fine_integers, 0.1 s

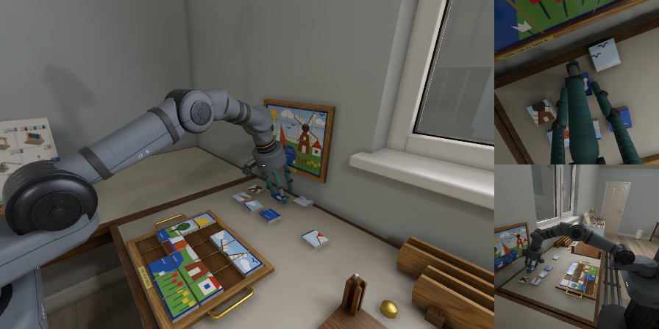R 820 49 26, 38 -7 -92, 27 -95 18, 61. Base. Camera 218 -410 431, 63 68 -37, 73 -68 -1
82001,4864,2572,29229,4542,5560,6109,0,0,0

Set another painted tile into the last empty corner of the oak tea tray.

82001,4851,3068,29230,4537,5553,5718,-2,12,1
